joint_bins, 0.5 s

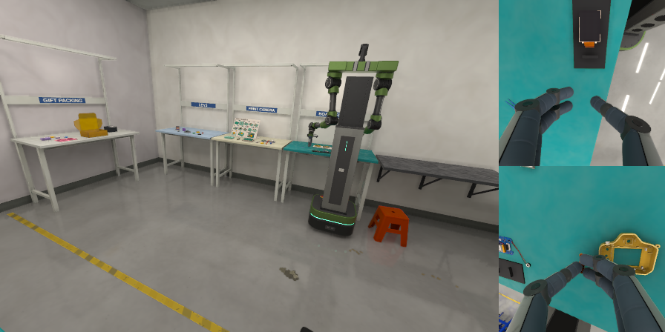R joints -16 -10 82 54 -81 74, 324 -24 846, -6 22 -97, 32 -92 -23, 0, tips 0 -9 144, 12 5 145, -12 8 146. L joints 39 -17 97 -25 -110 -40, 207 379 865, 1 0 -100, -100 -2 -1, 25, tips 0 21 145, 12 -21 147, -12 -21 147. Torso joints 818. Base. Camera -2362 141 1369, 89 34 -31, 38 -92 5

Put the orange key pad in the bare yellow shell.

133 130 125 127 125 124 0 128 128 128 128 128 128 128 128 128 128 128 128 128 128 128 50 128 128 128 128 128 128 128 128 128 128 128 128 128
